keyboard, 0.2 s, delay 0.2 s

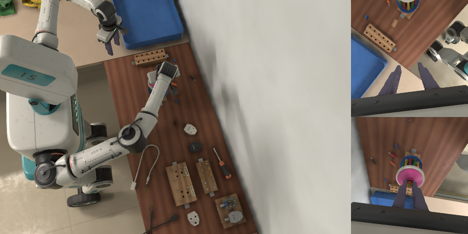R 5 1311 690, -12 93 36, -94 0 -34, 17. L -209 1283 829, 0 100 0, -43 0 -90, 51. Base. Camera 1514, 6 93 36, 100 -6 0

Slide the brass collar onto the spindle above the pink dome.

R> d1 r8 s2 z20
